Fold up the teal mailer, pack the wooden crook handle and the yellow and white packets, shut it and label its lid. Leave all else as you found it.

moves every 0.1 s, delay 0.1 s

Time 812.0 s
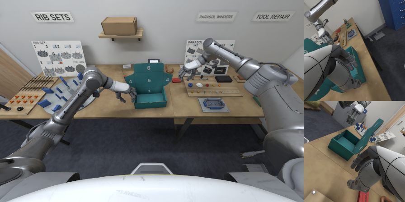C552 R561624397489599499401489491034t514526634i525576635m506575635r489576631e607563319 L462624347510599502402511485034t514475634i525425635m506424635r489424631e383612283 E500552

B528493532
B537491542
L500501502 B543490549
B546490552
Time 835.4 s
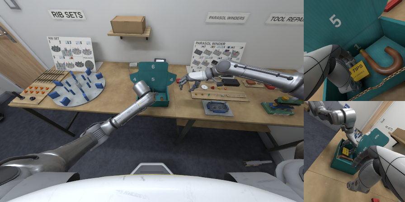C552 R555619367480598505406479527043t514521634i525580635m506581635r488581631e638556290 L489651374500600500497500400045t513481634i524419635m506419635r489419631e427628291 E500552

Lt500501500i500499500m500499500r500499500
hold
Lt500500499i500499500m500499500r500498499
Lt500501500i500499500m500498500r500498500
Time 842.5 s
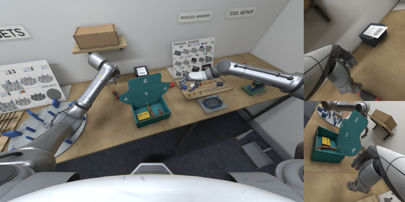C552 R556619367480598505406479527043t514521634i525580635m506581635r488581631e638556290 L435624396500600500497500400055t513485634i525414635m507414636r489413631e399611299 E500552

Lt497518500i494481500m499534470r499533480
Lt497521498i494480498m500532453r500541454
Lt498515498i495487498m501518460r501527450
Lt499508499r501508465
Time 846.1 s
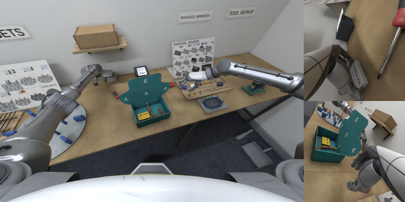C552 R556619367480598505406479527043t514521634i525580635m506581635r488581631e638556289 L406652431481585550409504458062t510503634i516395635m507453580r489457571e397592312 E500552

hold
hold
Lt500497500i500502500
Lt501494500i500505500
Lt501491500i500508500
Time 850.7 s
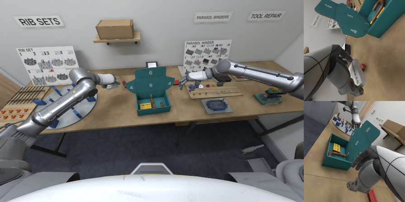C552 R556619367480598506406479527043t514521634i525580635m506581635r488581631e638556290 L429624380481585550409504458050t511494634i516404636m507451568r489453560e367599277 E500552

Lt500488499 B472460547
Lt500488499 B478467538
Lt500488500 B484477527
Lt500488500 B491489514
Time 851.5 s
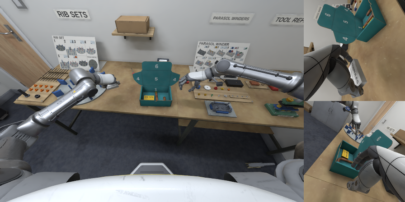C552 R555619368480598505406479527043t514521634i525580635m506581635r488581631e638556290 L429624380481585550409504458051t511494634i516404636m507451568r489453560e367599276 E500552

Lt499488500
Lt499488500
Lt499488500
Lt499488500
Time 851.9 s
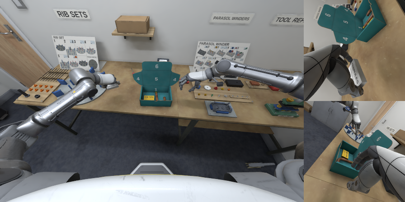C552 R556619367480598506406479527043t514521634i525580635m506581635r488581631e638556290 L429623380481585550409504458051t511494634i516404636m507451568r489453560e367599276 E500552

Lt499488500
Lt499488500
L508499498500496500500t499488500
L521500498500490500500t499488500
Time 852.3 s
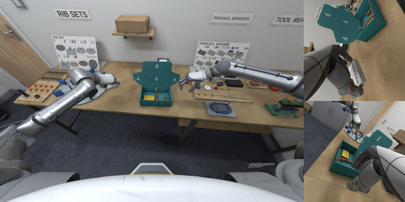C552 R556619367480598505406479527043t514521634i525580635m506581635r488581631e638556290 L430624380480585549410504457051t511494634i516404636m507451568r489453560e367599276 E500552

L536501498500484500500t499488500
L548501498500478500500t499488500
L556501499501474500500t499488500
L560501498501472501500t499488500
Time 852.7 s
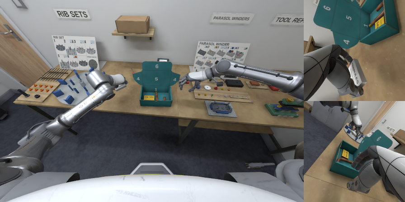C552 R556619367480598505406479527043t514521634i525580635m506581635r488581631e638556290 L446625379468585542424504435051t511494634i516404636m507451568r489453560e382611283 E500552

L561500497500471501500t499488500
L562500497500471500500t499488500
L562501498501471500500t499488500
L561501498501471501500t499488500
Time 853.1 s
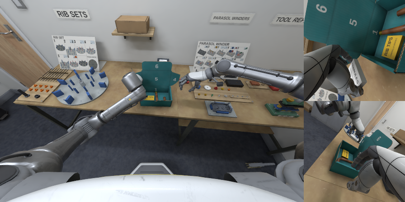C552 R555619367480598505406479527043t514521634i525580635m506581635r488581631e638556290 L471626378454585525459504409051t511494634i516404636m507451568r489453560e415621297 E500552

L555505497500474501500t499488500
L546513497500479501500t499488500
L529523498501486500500t499488500
L512531499501494500500t499488500
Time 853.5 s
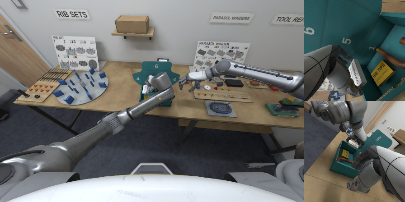C552 R555619367480598505406479527043t514521634i525580635m506581635r488581631e637556290 L492630377447585507493504400051t511494634i516404636m507451568r489453560e447619303 E500552

L502535499t499488500e501507493
L499533499500500499500t499488500e497506493
L499526499t499488500e498505494
L500517499t499488500i501511500
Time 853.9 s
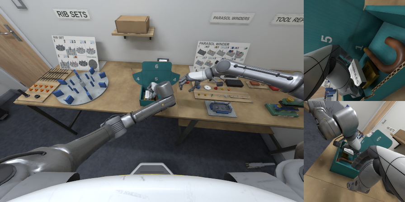C552 R555619367480598506406479527043t514521634i525580635m506581635r488581631e638556290 L494645377447585505497504400051t511494634i516404636m507451568r489453560e451622299 E500552

L499509499t499494500i500505500
L499503499t500501500i499500500
Li500499500
L499499499
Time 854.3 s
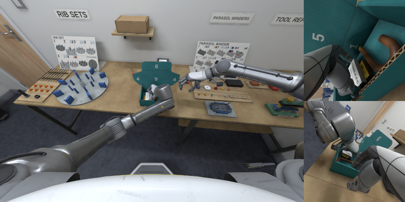C552 R555619367480598505406479527043t514521634i525580635m506581635r488581631e637556290 L494649377447585505497504400053t511496634i516402635m507451568r489453560e450623298 E500552

Lt500501500i500499500
Li500499500
Lt499505500i500495500m500500501r500501501
Lm500501506r500502505
Li500498500m500502508r500501506
Lm500502508r500501506
Lt500499500m500500506r500501505
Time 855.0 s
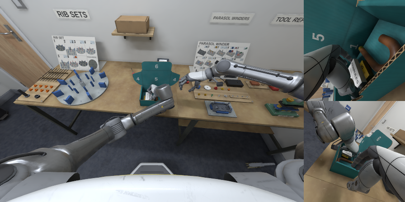C552 R555619367480598505406479527043t514521634i525580635m506581635r488581631e637556290 L494649377447585505497504400060t510501634i516397636m507452573r489455565e450623298 E500552

Lt500499500m500500504r500502504
Lr500501503
hold
Lm500500501
hold
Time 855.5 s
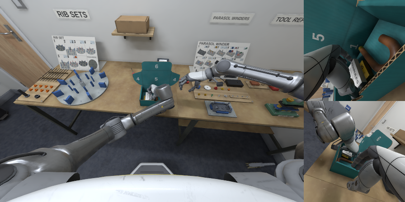C552 R555619367480598505406479527043t514521634i525580635m506581635r488581631e637556290 L494649377447585505497504400059t510500634i516398636m507453580r489457571e450623298 E500552

hold
L498498499
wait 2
L499498499
L499490499
L499479499
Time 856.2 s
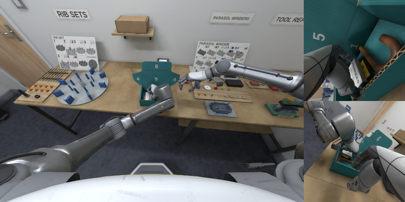C552 R555619367480598505406479527043t514521634i525580635m506581635r488581631e637556290 L494648377447585505497504400059t510500634i516398636m507453580r489457571e450623298 E500552

L499467499
L500460498501501499500
L499461494503504491500
L496467488505507481500
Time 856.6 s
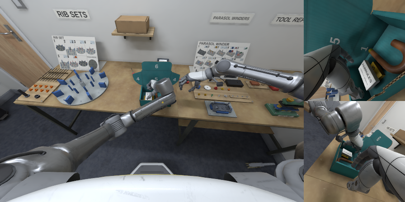C552 R555620367480598505406479527043t514521634i525580635m506581635r488581631e637556290 L494636376448585506496505400059t510500634i516398636m507453580r489457571e451620301 E500552

L494473485506510476500e474516484
L493477485507510475500e466514485
L494480485507510475500e458509488
L495483486506510477500e461508486
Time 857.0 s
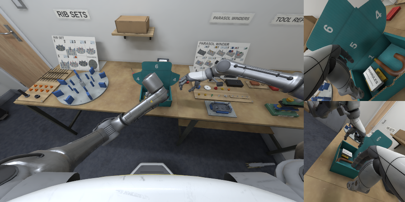C552 R555619367480598506406479527043t514521634i525580635m506581635r488581631e638556290 L494624372480596519486517402059t510500634i516398636m507453580r489457571e440626295 E500552

L496486488505508481500e473510483
L497489491504506485500
L498494495502504491500
hold
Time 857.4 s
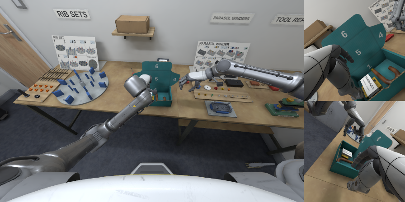C552 R555619367480598505406479527043t514521634i525580635m506581635r488581631e638556290 L494617367511596527481529406059t510500634i516398636m507453580r489457571e427630289 E500552

L499500499
hold
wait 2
Li500499500m500500501
Lt500502500i502497500m499499512r500501505
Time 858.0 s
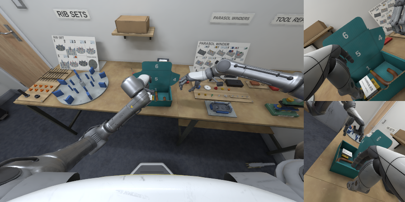C552 R555619367480598505406479527043t514521634i525580635m506581635r488581631e638556290 L494617367514595528480530407059t510500634i516398636m507453580r489457571e426630287 E500552

Lt499506500i505493500m498490533r499498528
Lt499508500i507492500m499460549r498477552
Lt499507499i506494499m500444540r498438552
Lm502454518r500439530
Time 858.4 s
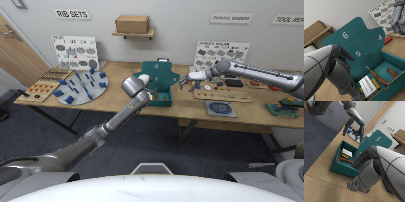C552 R555619367480598505406479527043t514521634i525580635m506581635r488581631e638556290 L494617367514595528480530407075t509507634i521390635m505441617r488454603e426630287 E500552

Lm501474502r501457506
Lm501486500r501482498
hold
hold
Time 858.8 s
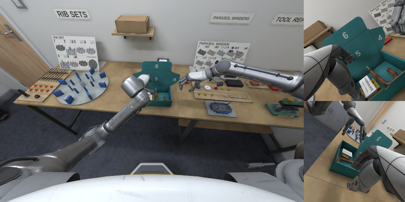C552 R555619367480598505406479527043t514521634i525580635m506581635r488581631e638556290 L494617367514595528480530407102t509510633i524391636m506391635r488390632e426630287 E500552

Lm500499500
Re500517497
Re498533496
Re496539495
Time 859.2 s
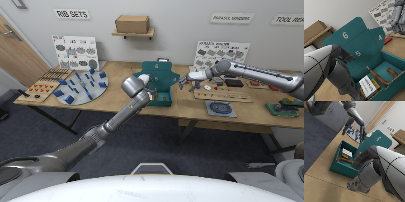C552 R555619367480598506406479527043t514521634i525580635m506581635r488581631e638558289 L494617367514595528480530407103t509510633i524391636m507387635r488387631e426630287 E500552

R499499499e494540495
Re491541496
Re488543496
Re484544497
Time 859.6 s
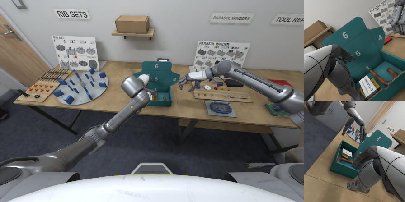C552 R555619367480598505406479527043t514521634i525580635m506581635r488581631e636575286 L494617367514595528480530407103t509510633i524391636m507387635r488387631e426630287 E500552

Re480544498
Re481536499
hold
hold
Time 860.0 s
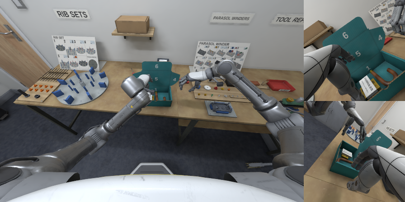C552 R555619367480598506406479527043t514521634i525580635m506581635r488581631e629593284 L494617367514595528480530407103t509510633i524391636m507387635r488387631e426630287 E500552

hold
R497500500500499500500 L501494500501500498500t500498501i500498499m500502500r500502500
R495502501500498501500t500501500i500499500m500499500r500499500 L503490501501501496500t500493502m500501500r500505500
R494503501 L503489502501502496500t501488502i501500500m500502500
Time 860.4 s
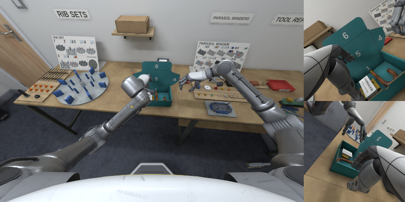C552 R555620367480598505406479526043t514521634i525580635m506581635r488581631e628594285 L494616367515595528480531407103t509510633i524392636m507388635r488388631e426630288 E500552

R494503501501498501500 L503489502501502496500t501496500i501497499m500502500r500501500
R493503501501498502500t500504499r500499500 L503488502501501496500t500500499i501498499m500505500r500503500
R493503501501498502500t501508499i500497500m500499500r500499500 L503489501501501496500t500501499i500500499m500505500r500505500
R493503502500498501500t500499500i500501500m500501500r500499500 L503489502502502496500t500498500i500503499m500505500
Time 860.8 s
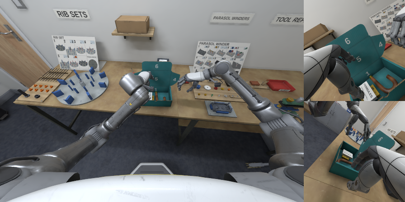C552 R553621368477597505406477523041t514523634i525580635m506580635r488580631e626595286 L496612369521593529480533408093t510502634i525395637m507391635r488392631e428630289 E500552

R493503502500497501500t500504500i500498500m500499500r500498500 L503488502502502496500t501496500i500503498m500505500r500505500
R492503501501497502500t499497500i500499500r500499500 L503489502501502496500t501496500m500505500r500504500
R493504501501498502500t500501500i500499500m500500501r500499500 L503489502501501496500t501496500i500498499m500505500r500505500
R493504501500498501500t500507499i500496500m500498500r500499500 L503489502501501496500t501497500i500501500m500505500
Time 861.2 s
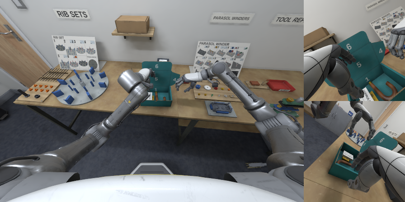C552 R550623369475597505405474520036t515527634i525578635m506579635r488578631e624597288 L498607370527591530479536409084t511499634i525400636m507398635r488399631e428629290 E500552

R493503501500498501500t500500501i500498500 L503489501501502496500t501496500i500504500m500505500r500504500
R493504501500498501500t500501500r500499500 L503489501501502496500t501496500i500504500m500505500r500504500e496495506
R493504501500498502500t500505499i500496500m500497500r500499500 L503489502502501496500t501495500i500504500m500505500r500504500e493493508
R493503502501497502500t500498500i500500501m500498500r500499500 L503489502502501496500i500504500m500504500r500504500
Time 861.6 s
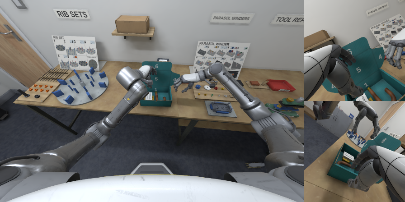C552 R547626370473596504405472517032t515528634i525575635m506577635r489577631e621598289 L500602371533589530479538410075t511494634i525402636m507404635r488404631e428627292 E500552

R494503502501497501500t500497500m500499500r500498500 L504489501501502496500t501496500i500504500m500504500r500504500
R493503501501498501500t499496501i500501500m500499500r500499500 L504489501501502496500t501496500i500504500m500504500r500504500
R493503501500498502500r500499500 L503489502501502496500t501495500i500504500m500504500r500504500
R493504502500498502500t500502500i500497499m501500500r500499500 L503489502501502496500i500504500m500504500r500504500
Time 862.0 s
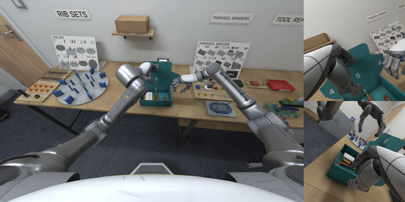C552 R544627371470595504405470513032t515527634i525575636m506575635r489575631e619600291 L503598372539587531480541411065t512489634i525407636m506409635r488409631e428626294 E500552

R493503502501498501500t501508499i500494499m500499500 L503489502501501496500t501496500i500504500m500504500r500504500
R493503501501498501500t500501500i500499500m500501500r500499500 L503489502501501496500t501496500i500504500m500504500r500504500
R493504501500498501500t500505499i500498500m500498500r500499500 L503489502502502496500t501496500i500505500m500504500r500504500
R494505501500498501500t499497500i500502500 L503489502502502496500t501496500i500505500m500504500r500504500
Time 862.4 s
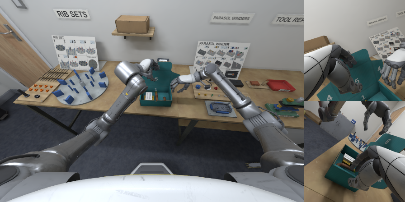C552 R542629372468595503406467509025t515531634i525570635m506575635r489574631e616601293 L505593373545584531480543412055t513484634i525412636m506414635r489414631e430625296 E500552

R494505501501498501500i500502500 L503489502501501496500t501497500i500505500m500504500r500504500
R496505500 L503489502501501496500t501497500i500505500m500504500r500504500e498495506
R498505500500499501500 L503489503501502496500t500497501i500505500m500504500r500504500e493493507
R498506499 L502490504501501497500t501497501i500504500m500503500r500503500e496493507
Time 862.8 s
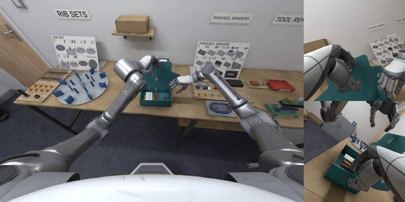C552 R539632373466594503406466507028t515529634i525573635m507573635r489574631e614602294 L507589375550580531481546413045t514480634i525418636m506419635r489419631e430623297 E500552

R499506499 L502491505501501497500t501496500i500504500m500504500r500504500
R499505499 L503490506501501497500t500498500m500501500
R499503499 L503489508501501497500t500493498i500505499m500503499r500504500
R499503499 L502489514501501497500t500497500i500503500m500503500
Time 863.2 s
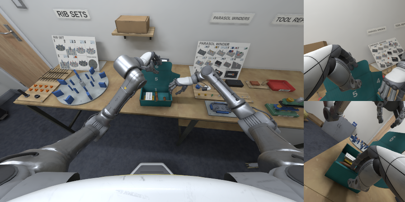C552 R539635373465594502406465506028t515528634i525573635m507573635r489574631e613604294 L509585378554578531481548414036t514476634i525424636m506424635r489423631e429621300 E500552

R499503499 L502488521501501497500t500498500i500501500m500501500
R499502499 L502488530t500496500i500503500m500501500
R499503499m500500501 L500492535t500499500i500501500m500502500r500501500
L499503525t500498500i500502500m500501500
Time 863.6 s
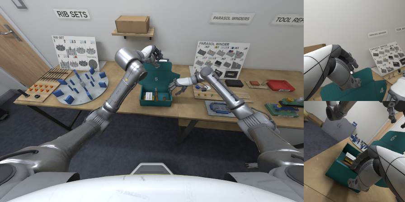C552 R539636374465594503406465506028t515528634i525573635m507573634r489574631e613604294 L510580387558576531481549415030t515472634i525427635m506425635r489426631e431616306 E500552

R500504499 L499513511t500495499i500503499m500502500
L499512502t500501500i500499500m500501500
R499504499
hold
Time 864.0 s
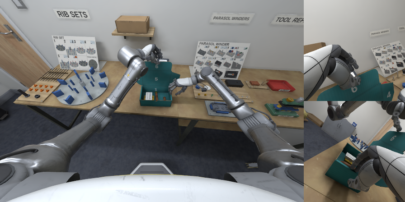C552 R539636374465594503407465506029t515528634i525573635m507574635r489574631e613604293 L510583394558576531481549415023t515469633i525430635m506428635r489427631e432615307 E500552

Rm499499502
L499501500t500499500i500501500m500501500r500502500
L499508500t501496500i500504500m500504500r500504500
L499515500500501500500i500505500m500505500r500505500
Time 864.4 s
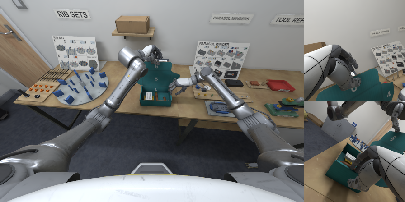C552 R539636374464593503407464506029t515528634i525573635m506573635r489574631e613605294 L510584395558575532482550415026t515471634i525428635m506428635r489428631e431615307 E500552

L499514499t501497500i500505500m500505500r500505500
L499509499t500497500i500505500m500505500r500505500
Li500505500m500505500r500505500
Lt500497500i500505500m500505500r500505500
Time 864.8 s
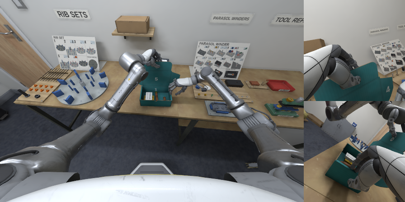C552 R539636374464593503407464506028t515528634i525573635m506573635r489574631e613605294 L510589395558576531481549415015t516466634i525434635m506435635r489434631e431618304 E500552

Lt500497501i500505500m500505500r500505500
Lt500497501i500505500m500505500r500505500
Rm500499502 Lt501496500i500506500m500505500r500505500
Lt501494500i500503500m500505500r500505500
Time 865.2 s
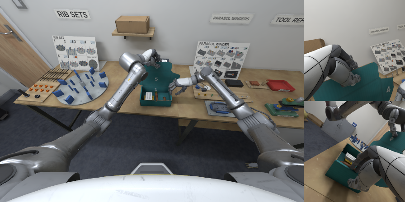C552 R539636374464593503407464506028t515528634i525573635m506573635r489574631e613605294 L510589395558576531481549415007t516464635i525439636m506441635r489441632e431618304 E500552

Lt501493498i499504498m500500499r500505500
Rm500500501 Lt501485495i498508496m500501498
Lt502478491i498513494m500503497
L499499499502500500500t502478491i498514494
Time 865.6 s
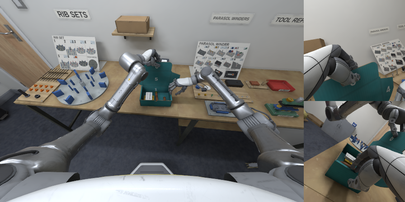C552 R539636374464593503407464506028t515528634i525573635m507573636r489574631e613604294 L510590395558576531481549415001t517460634i525440636m506444634r489446632e431618304 E500552

L499500496508500499500t502480492i498515494m500503499r500501500
L499501492515500499500t501480492m500503499e492514484
L499502489519500499500t501480492e488516480
L499504488521501499500t501480492i496516493e492519475
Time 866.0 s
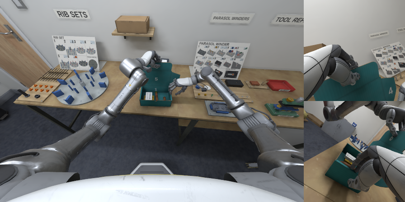C552 R539636374464593503407464506028t515528634i525573635m507573635r489574631e613604294 L510590393558570542482562423000t517459634i526440636m507446633r489447632e430621300 E500552

L499507486523501499500t501480492e500524468
L499510484525501499500t501481493e507526462
L499514483524500499500t501482493i497518493e511526459
L499519483522500499500t501482493e513523459
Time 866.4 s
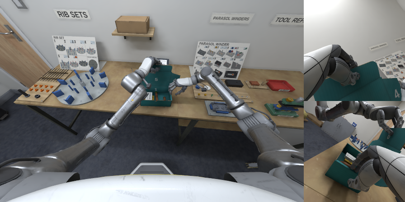C552 R539636374464593503407464506029t515528634i525573635m506573635r489574631e613605294 L510591387559550563482584449000t517457633i525438636m507445634r489447632e429632287 E500552

L499525486518501500500t501483493i497520492m499504498e514519464
L500529490515501500500t500486494m499506497e514515469
L500531496512500499500t499488495m499508496
L500530499510500499500t499487495r500504498
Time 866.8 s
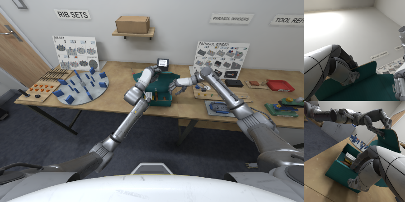C552 R539636374464593503407464506028t515528634i525573635m506573635r489574631e612605295 L510599382560531574483595473000t518456633i525441636m506443634r489446632e435640271 E500552

L499525502507500500500t500484494i498514494r500506497
L499520504503500500500t500481493i498510496r500508496
L499517505t500480492i498508496
L500514505t500485495i498506497m500507497r501507497
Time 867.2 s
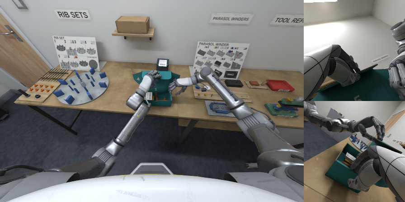C552 R539636375465593503407464506028t515528634i525573635m506573635r489574631e612605295 L510605382560522577484598485001t517460634i524444635m506441635r488441633e439642266 E500552

L500513505t500495499i500503499m500504499r500504499
L500511504t500501500i501500500m500501500r500502500
L500508501i501500500r500502499
L500503498i500501499m500504498r500505498
